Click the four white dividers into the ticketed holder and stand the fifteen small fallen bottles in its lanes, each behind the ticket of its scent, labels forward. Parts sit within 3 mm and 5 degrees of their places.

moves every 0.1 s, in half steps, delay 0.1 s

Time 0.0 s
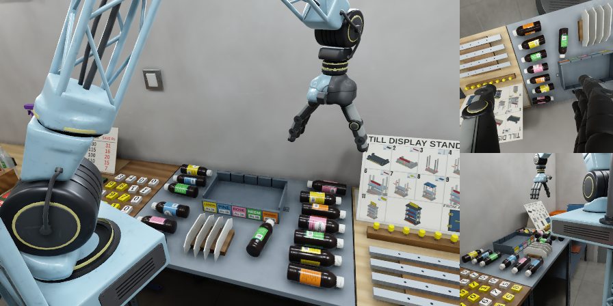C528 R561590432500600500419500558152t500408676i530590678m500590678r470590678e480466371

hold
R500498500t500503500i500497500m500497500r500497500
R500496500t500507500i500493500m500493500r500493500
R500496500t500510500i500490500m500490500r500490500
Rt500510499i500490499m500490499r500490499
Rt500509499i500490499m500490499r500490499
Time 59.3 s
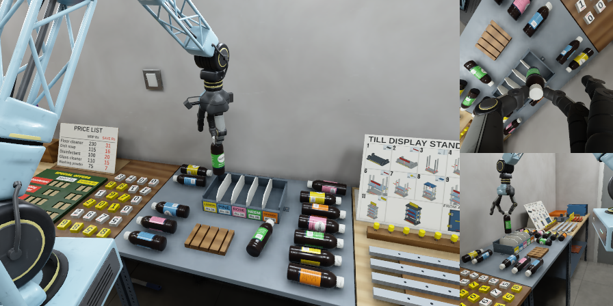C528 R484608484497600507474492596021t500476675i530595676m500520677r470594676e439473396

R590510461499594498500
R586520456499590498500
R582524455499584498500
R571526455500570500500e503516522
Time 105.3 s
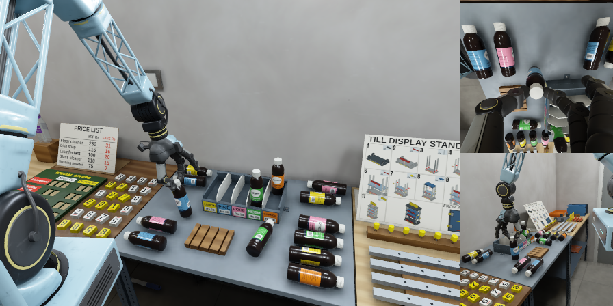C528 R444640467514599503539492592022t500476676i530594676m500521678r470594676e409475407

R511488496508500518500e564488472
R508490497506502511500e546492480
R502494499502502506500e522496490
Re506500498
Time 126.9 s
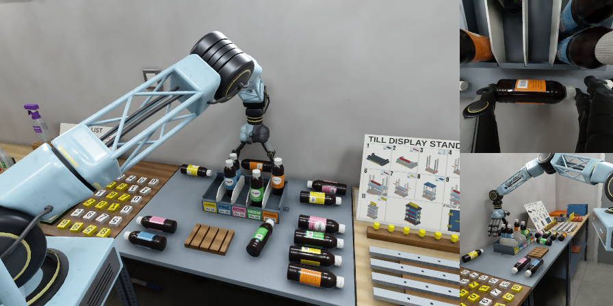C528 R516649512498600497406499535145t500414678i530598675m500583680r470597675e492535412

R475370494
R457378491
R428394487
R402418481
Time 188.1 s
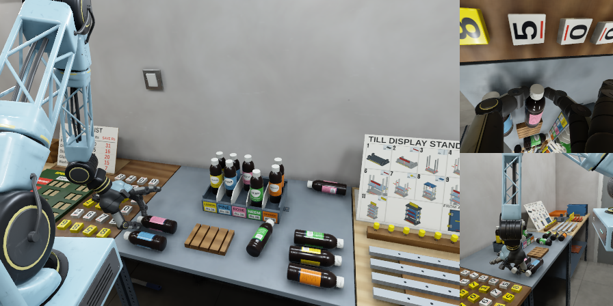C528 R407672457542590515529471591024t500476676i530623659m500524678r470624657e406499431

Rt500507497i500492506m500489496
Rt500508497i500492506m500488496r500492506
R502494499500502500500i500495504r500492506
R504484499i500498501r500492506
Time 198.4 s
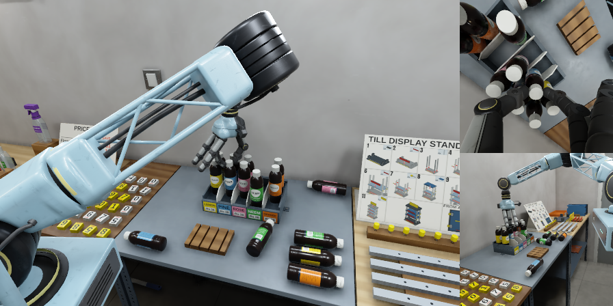C528 R491633486493600496411492455024t500474676i530621660m500522678r470621661e509525380

Ri500493506r500493506
R500498500t500514495i500494504m500480492r500492506
R500496500i500495503r500493505
Ri500495503r500495503
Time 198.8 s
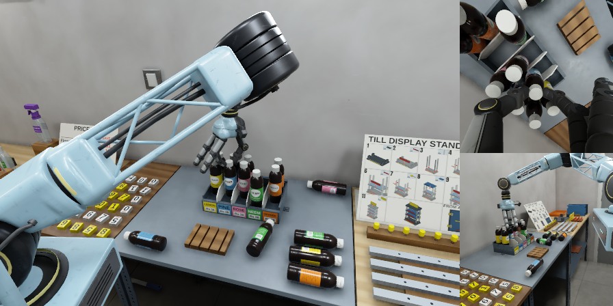C528 R491633486493600496411492455021t500475675i530612667m500520677r470613666e509525380

R499496503i500493504
R499500503i500492505r500501499
R501502502
R500504500i500494503
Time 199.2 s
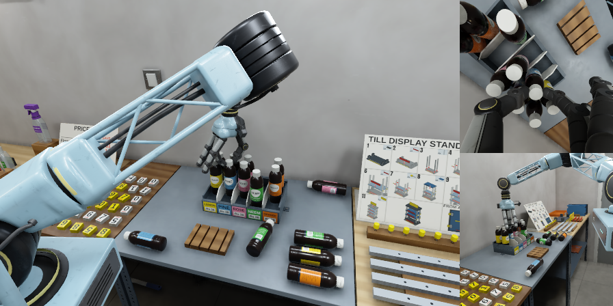C528 R491633486493600496411492455021t500476675i530605672m500520677r470603673e508525380

R500506500
hold
Rt500513496i500497501
hold
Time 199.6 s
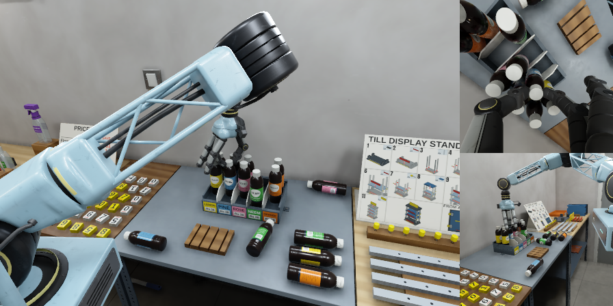C528 R491634486493600496411492455020t500476675i530597675m500520677r470603673e508526380

Ri500497501
Rt500510497m500485494r500504498
Rt500503499i500501500m500495498r500501499
R499506498t500499500m500500501r500501500
Rm500500501r500499501
Rt500499500m500501500r500496503
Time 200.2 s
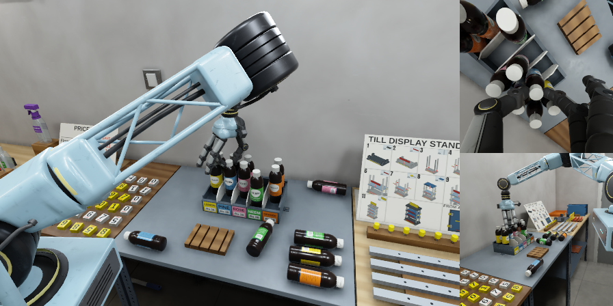C528 R491634486493600497411492455022t500475675i530597676m500521677r470604673e509526380

R500494500t500499500
R498478501t500499500i500503498m500501499r500502499
R491456503t500495500m500504499r500505497
R477440508i500503498m500504500e487470498
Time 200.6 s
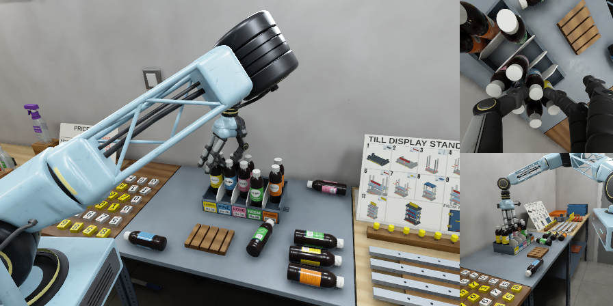C528 R491632486493600496411492455025t500474675i530597675m500523678r470600675e508525380

R455450516i500503498r500505497e482476510
R438474521t500499500i500513492m500502500r500509494e479484524
R445506519i500516490m500502501r500512492e484498527
R464526512t500500501i500515490r500508494e493510523
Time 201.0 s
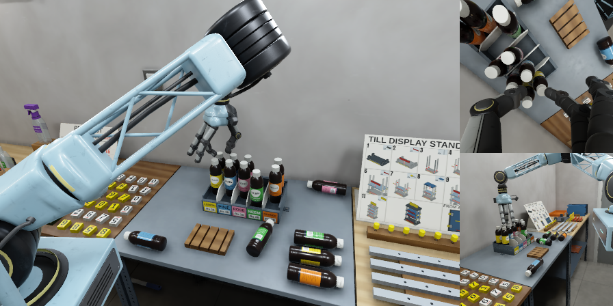C528 R482623489493600497411492455033t500470675i530603672m500526677r470608671e504519382

R485524505i500512492r500510491e500512513
R496510501i500509493r500509492e501504504
Ri500506495r500510492e501500497
Rr500508493
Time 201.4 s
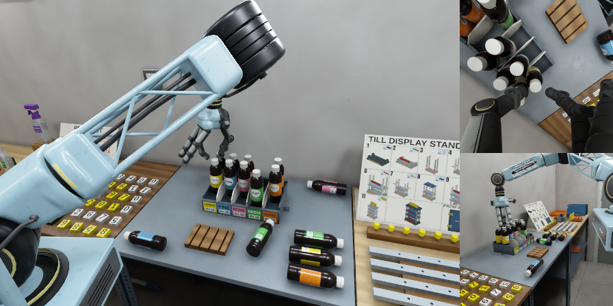C528 R478627491493600496411492455035t500469676i530622660m500528678r470616665e504521385

R500504500t500502500i500504496m500498500r500507494
R499524498t500503499i500504496m500496499
R499542498t500507498i500501499m500490497r500501499
R499534498t500503500i500504496m500497500r500502498
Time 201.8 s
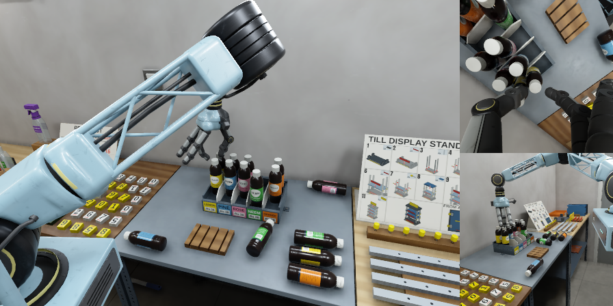C528 R477629490493600496411492455032t500471676i530620661m500527678r470622659e504522386

R499516498t500504501m500497501r500502498
Rt500500501m500500501
Rt500505498i500503498m500491497r500501499
Rt500510496i500499501m500483493r500497503
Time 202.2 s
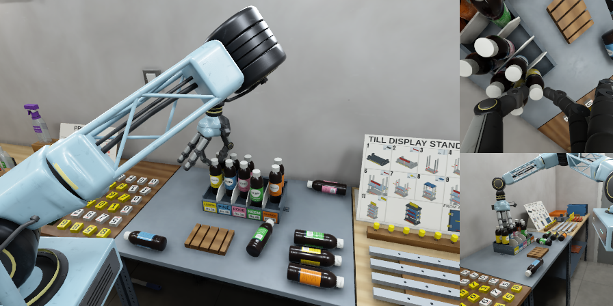C528 R478633490493600496411492455025t500474676i530619662m500523678r470621660e504524387

Rt500512495i500495504m500481492r500493506
Rt500514495i500491507m500480492r500491507
Ri500491506m500481493r500492506
Ri500494505r500494505
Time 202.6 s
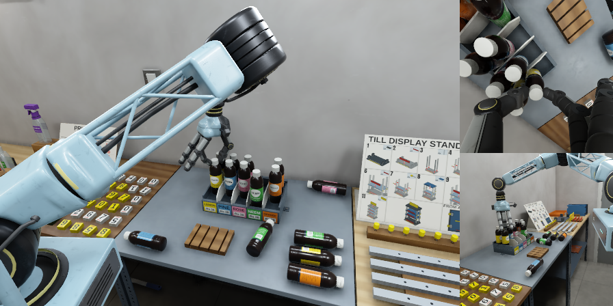C528 R477634490493600496411492455021t500476675i530616665m500520677r470616665e504524387

R500496500i500494504r500496503
Ri500493504r500497502
R501496502
R501498504
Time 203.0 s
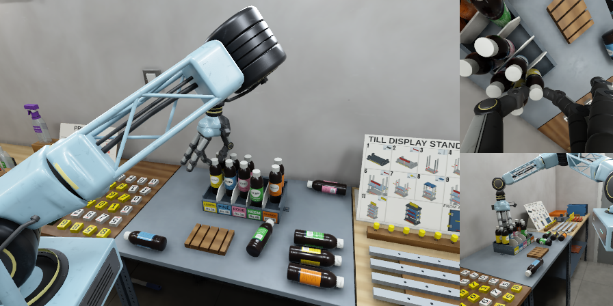C528 R478633490493600496411492455021t500476675i530607671m500520677r470609670e504523387

Ri500495502r500499500
R498502501i500495502r500499501e503506501
R500504500i500495502r500497501e504506499
R500506500i500495502r500496502e502504499
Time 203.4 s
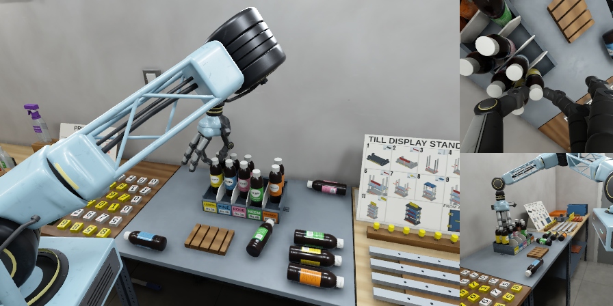C528 R478634491493600496411492455021t500476675i530600674m500520677r470607671e504524387

Re500502500
Rr500495503
hold
hold
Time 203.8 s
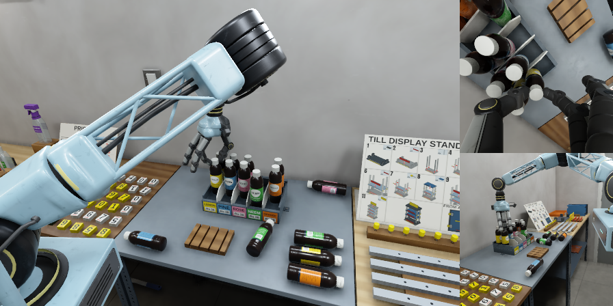C528 R478634491493600497411492455021t500476675i530595676m500520677r470603673e505524387

R500506500t500506498m500490497r500499500
Rt500501500m500499500r500503498
Rt500499500m500501500r500503498
Rt500499500
R499496498t500499500
